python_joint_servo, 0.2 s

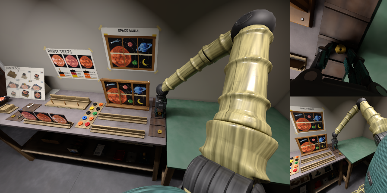R joints 152 52 -11 118 -72 -38 -109, 546 -535 11, 1 0 -100, -71 -71 0, 47. Torso joints 617. Base. Head -38 37. Camera 118 -55 661, 63 -49 -60, -62 -79 0
arm.servo_j([2.656, 0.899, -0.195, 2.065, -1.253, -0.666, -1.906])
arm.gripper.move(0.047)
torso.move(0.617)
base.move(0.000, 0.000, 0.000)
head.move(-0.663, 0.646)

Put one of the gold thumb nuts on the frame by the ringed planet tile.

arm.servo_j([2.647, 0.899, -0.196, 2.064, -1.259, -0.655, -1.902])
